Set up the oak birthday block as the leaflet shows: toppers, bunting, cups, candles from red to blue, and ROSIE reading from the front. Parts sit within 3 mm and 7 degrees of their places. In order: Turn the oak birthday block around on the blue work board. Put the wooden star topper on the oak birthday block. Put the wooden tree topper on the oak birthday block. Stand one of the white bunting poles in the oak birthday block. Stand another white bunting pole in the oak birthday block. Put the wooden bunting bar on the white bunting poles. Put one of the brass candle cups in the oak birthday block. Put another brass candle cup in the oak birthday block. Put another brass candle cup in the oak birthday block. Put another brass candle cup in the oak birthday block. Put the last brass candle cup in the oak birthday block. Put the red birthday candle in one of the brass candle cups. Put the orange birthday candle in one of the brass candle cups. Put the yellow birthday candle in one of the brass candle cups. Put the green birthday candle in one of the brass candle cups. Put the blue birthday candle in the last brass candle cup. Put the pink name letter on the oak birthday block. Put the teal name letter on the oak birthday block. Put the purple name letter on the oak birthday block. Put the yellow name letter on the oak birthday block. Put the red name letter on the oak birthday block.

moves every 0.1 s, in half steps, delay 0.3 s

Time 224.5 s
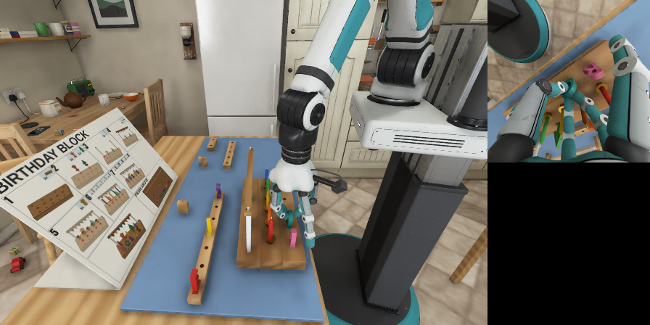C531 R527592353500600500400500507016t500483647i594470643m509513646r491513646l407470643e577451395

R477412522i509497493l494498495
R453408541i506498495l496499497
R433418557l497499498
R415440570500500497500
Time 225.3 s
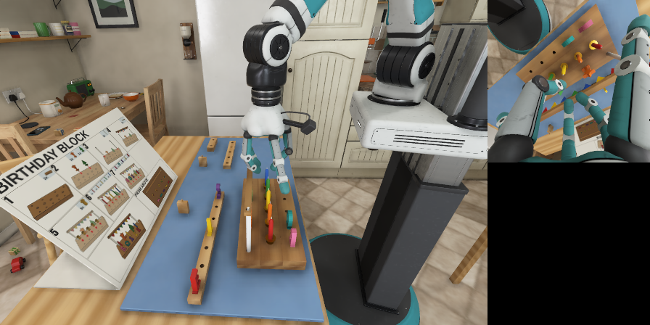C531 R509566368501600499400501507025t500480647i611464631m512517646r488516646l388464630e582443408

R417564563500500500500
R437584546
R460592530
R483582514
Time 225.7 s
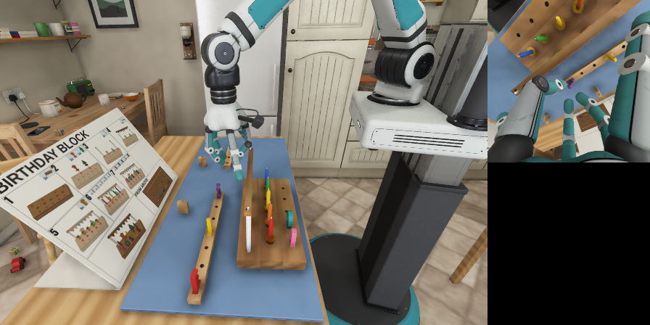C531 R488572384503600499400503508025t500480647i613463629m512517646r488516646l387463629e568450411

R495562504
R503546500
R503534500
R503518500
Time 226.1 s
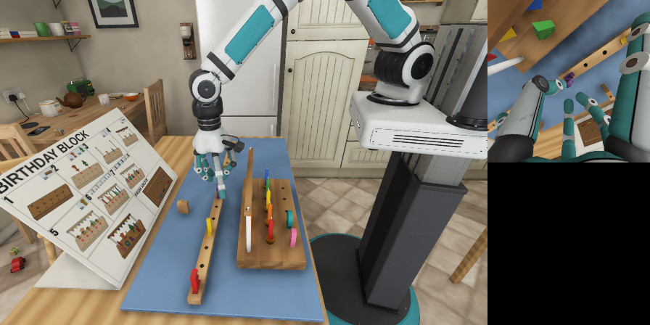C531 R479590389503600499400503508025t500480647i613464629m512517646r488516646l387463629e555462411

hold
hold
hold
Rt500504500m498498500r502498500
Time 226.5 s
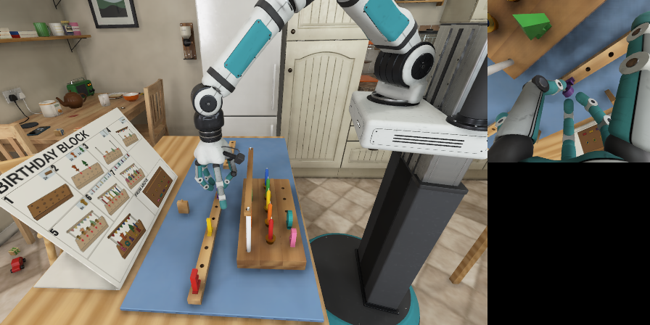C531 R479596389503600499400503508025t500480647i613464629m512517646r488516646l387463629e552466410

Rt500505500m498497500r503496500
Rt500505500m498497500
Rt500505500m497496500r503496500
Rt500505500r503496500
Rt500505500m497496500r503496500
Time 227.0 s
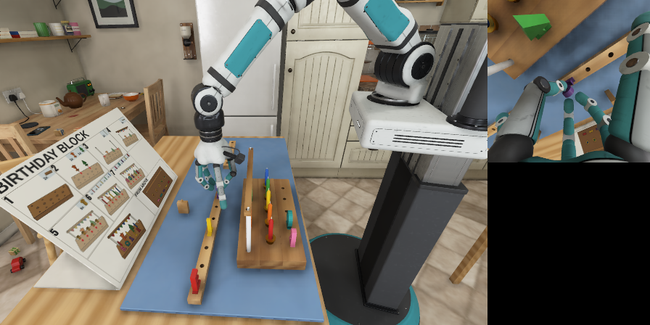C531 R479596389502600499400502508021t500483647i613464629m511515646r489515647l387463629e552466410

Rt500505500m497496500r503496500
Rt500502499m500499500r501499499
Rt500505497i498500502m498497498r502496497l501501501
Rt500507495i494502505m497496496r503494496l505502504
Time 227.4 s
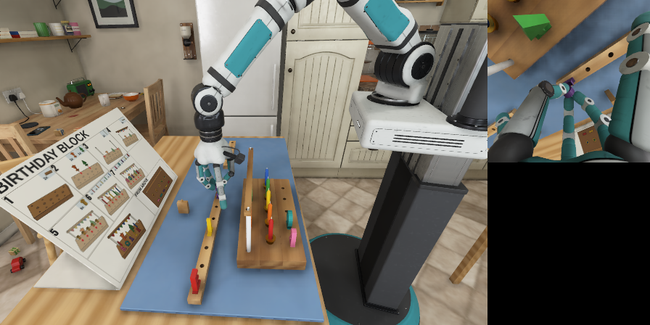C531 R479596389502600499400502508011t500488647i613464629m509512647r492511647l387463629e552466410

R501492502l507502506
R503478500t500507496i494502505m497495497l506502505
R504462502i494502505l506502505
R504450502i494502505m498495498r503494497l506502505
